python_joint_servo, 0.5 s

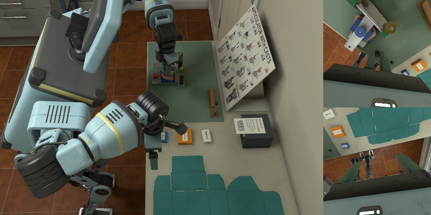R joints 26 128 28 119 132 -87 40, 375 -328 278, 0 0 -100, 0 -100 0, 110. L joints 141 44 -102 121 -77 84 -75, 430 174 123, 0 0 -100, 51 -86 0, 14. Torso joints 342. Base. Camera 397 -911 1206, 0 63 -78, 100 -2 -1
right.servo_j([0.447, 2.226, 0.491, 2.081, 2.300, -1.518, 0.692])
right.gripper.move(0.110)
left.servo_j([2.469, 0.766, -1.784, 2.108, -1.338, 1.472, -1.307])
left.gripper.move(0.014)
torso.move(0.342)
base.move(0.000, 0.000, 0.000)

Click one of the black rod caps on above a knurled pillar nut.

right.servo_j([0.445, 2.226, 0.490, 2.082, 2.298, -1.517, 0.693])
left.servo_j([2.489, 0.949, -1.789, 1.886, -1.341, 1.586, -1.695])
left.gripper.move(0.008)
